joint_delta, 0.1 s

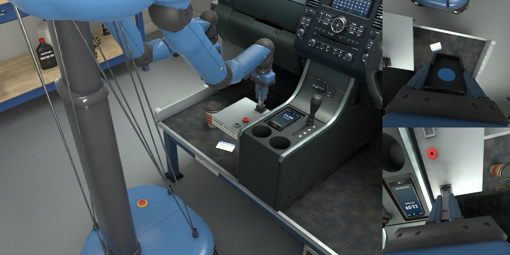R joints -13 29 60 0 -89 13, 592 -98 71, 0 0 -100, 1 100 0, 15. L joints -8 16 90 0 -107 8, 529 150 133, 0 0 -100, 1 100 0, 75. Torso joints 652. Base. Camera -523 -1055 1051, 48 63 -61, 77 -64 -5

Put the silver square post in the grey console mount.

R500504469501528500485 L500500500500500500490 B500500500
